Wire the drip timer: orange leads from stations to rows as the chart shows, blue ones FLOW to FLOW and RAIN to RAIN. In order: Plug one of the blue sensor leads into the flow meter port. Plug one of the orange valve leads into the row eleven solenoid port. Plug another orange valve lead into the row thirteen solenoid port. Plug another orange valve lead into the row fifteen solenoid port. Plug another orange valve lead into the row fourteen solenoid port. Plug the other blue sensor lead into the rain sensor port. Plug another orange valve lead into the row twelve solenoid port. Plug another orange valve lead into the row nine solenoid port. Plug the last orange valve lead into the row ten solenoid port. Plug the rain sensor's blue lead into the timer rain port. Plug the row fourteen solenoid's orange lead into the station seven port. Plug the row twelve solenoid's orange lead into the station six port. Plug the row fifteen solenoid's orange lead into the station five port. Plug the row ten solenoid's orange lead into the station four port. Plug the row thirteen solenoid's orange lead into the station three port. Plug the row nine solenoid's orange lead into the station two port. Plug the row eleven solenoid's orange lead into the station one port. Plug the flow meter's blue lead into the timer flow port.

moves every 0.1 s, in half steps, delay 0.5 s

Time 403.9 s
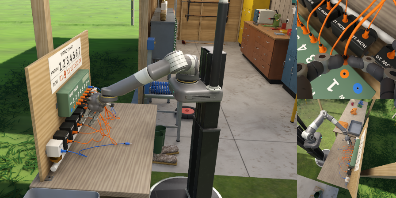C522 R413686661445558560496570429006t500483658i530594676m500512661r470594676e536597609

R472498499
R484498500
hold
hold
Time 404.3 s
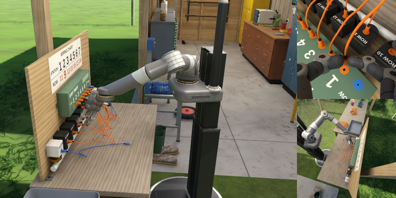C522 R408685659446558561496571430006t500483658i530594676m500512661r470594676e532598610

hold
hold
hold
R494500500498502499500
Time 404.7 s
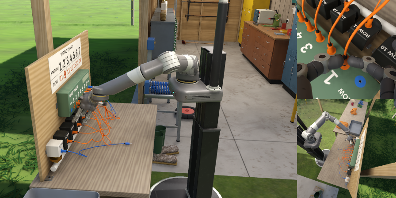C522 R402684659446558561496571430006t500483658i530594676m500512661r470594676e527599612

R490502499
R489502501
R487500502
hold
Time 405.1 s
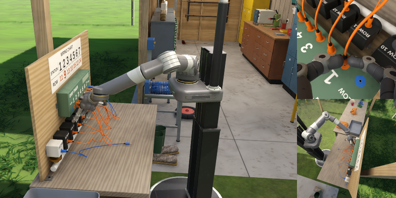C522 R402684659446558561497571430006t500483658i530594676m500512661r470594676e527598612

R497500500
R497500500m500482488
R494500500t500512493m500480487
Rt500514491m500477484
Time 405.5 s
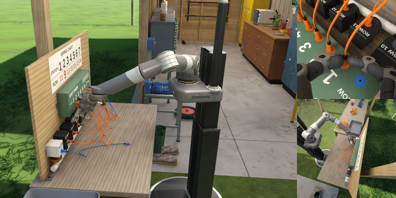C522 R401684659447558561496571429006t500483658i530594676m500512661r470594676e525599613

R492500501t500516490m500474482
R492500501t500518488m500471478
R492500501t500520486m500469475
Rt500522485m500466472
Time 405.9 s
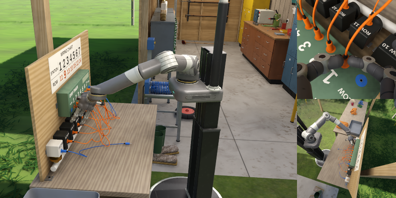C522 R400684659447558561496571429006t500483658i530594676m500512661r470594676e524599613

R492500501
hold
hold
R489502501
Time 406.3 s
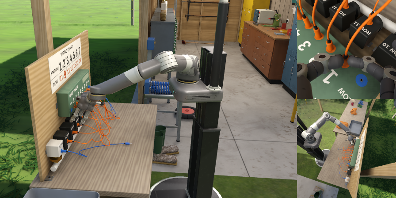C522 R399684659447558561496571429006t500483658i530594676m500512661r470594676e524599614

R483502501
R483500501
R483500501
R486500501
R487500499
R487500499
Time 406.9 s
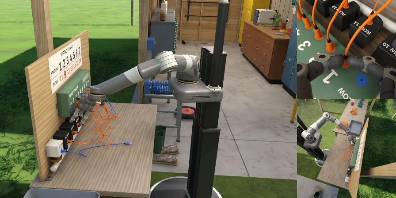C522 R399684659447558561496571429006t500483658i530594676m500512661r470594676e524599614

hold
hold
R493500499t500512493m500481488
R497500500500500500500t500501500m500499500
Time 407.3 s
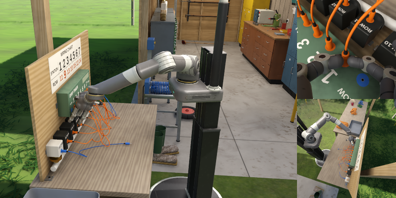C522 R397684659447558561496571429006t500483659i530594676m500512661r470595676e521600615

Rt500498500m500501500
Rt500497500m500503500
Rt500496500m500505500
R502500501i500509496m500506500r500506497
R511500502t500499499i500519490r500514493
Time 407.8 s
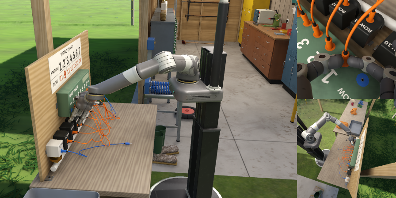C522 R397684659447558561497571430006t500482659i530594676m500511661r470595676e522600614

R521502503500500503500t500501499i500522486m500502499r500524485
R523506507i500518487r500518489
R516510512500500503500i500512491r500515489
R508508509i500508494r500508493
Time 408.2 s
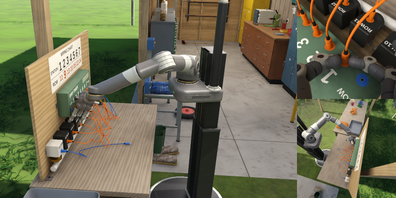C522 R396684659447558561497571430012t500480659i530595676m500515661r470595676e522600615

hold
Rr500503497
Ri500501499r500503497
Rt500504500m500496500r500505496
